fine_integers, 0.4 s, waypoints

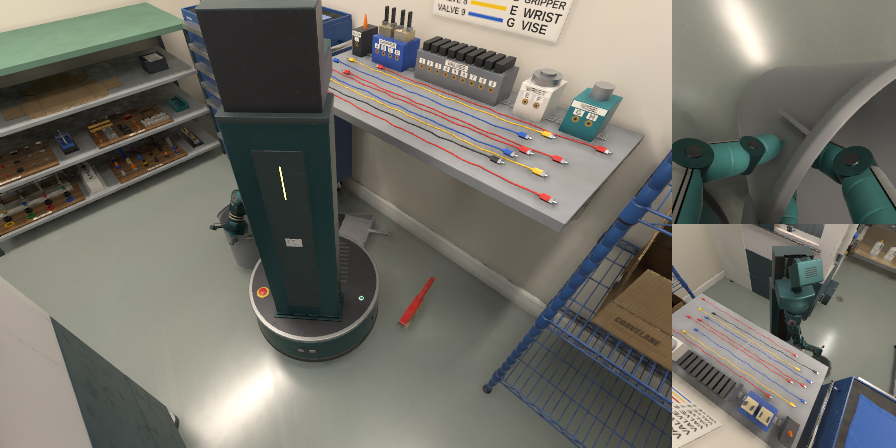R 193 376 258, 24 25 -94, 96 -18 20, 0, tips 0 -12 149, 5 3 151, -5 3 152. Base. Camera -786 -197 1391, 69 9 -72, 9 -100 -3
19317,37633,25776,-23301,-19846,-5454,0,0,-1231,14870,474,274,15115,-501,289,15182,0,0,0

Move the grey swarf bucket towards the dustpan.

19414,37537,22972,-23331,-19929,-5548,3304,0,902,13496,-2823,-1625,11924,2843,-1678,11836,-9,0,3
